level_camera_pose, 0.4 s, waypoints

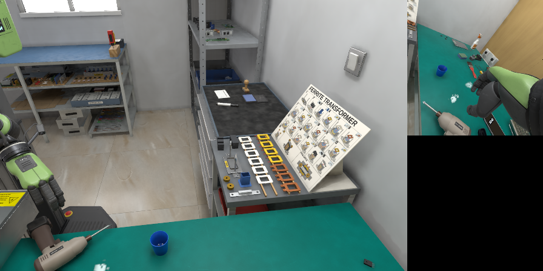R -398 501 465, 12 99 -11, 76 -16 -63, 33, tips 15 23 124, 24 71 125, 6 71 125, -10 40 65. Base. Camera 1519, 0 54 84, 100 1 0
R400625366512599489576484437033t500500500i500500500m500500500r500500500 B500500500

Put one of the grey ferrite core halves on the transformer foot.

R396627395500600506575504433035t500499500
